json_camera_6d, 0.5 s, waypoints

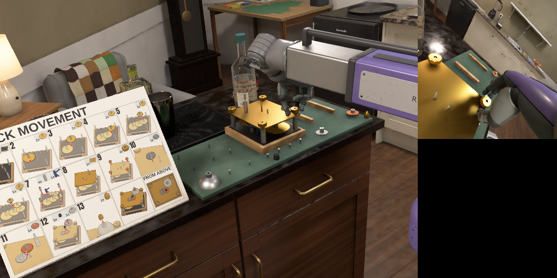R 243 -87 1214, 13 89 44, 81 -35 47, 30, tips 15 25 123, 24 70 123, 6 70 123, -8 31 75, -18 32 68. Base. Camera 599, -12 -89 -45
{"arm": {"position": [0.243, -0.087, 1.214], "rotation": [-0.577, -0.297, 0.761, 0.807, -0.351, 0.475], "gripper": 0.030, "thumb": [0.015, 0.025, 0.123], "index": [0.024, 0.070, 0.123], "middle": [0.006, 0.070, 0.123], "ring": [-0.008, 0.031, 0.075], "little": [-0.018, 0.032, 0.068]}, "base": [0.000, 0.000, 0.000]}

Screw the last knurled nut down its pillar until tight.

{"arm": {"position": [0.244, -0.087, 1.213], "rotation": [-0.973, 0.196, -0.119, -0.193, -0.417, 0.888], "gripper": 0.030, "thumb": [0.015, 0.025, 0.123], "index": [0.024, 0.070, 0.123], "middle": [0.006, 0.070, 0.123], "ring": [-0.008, 0.031, 0.077], "little": [-0.018, 0.032, 0.070]}, "base": [0.000, 0.000, 0.000]}
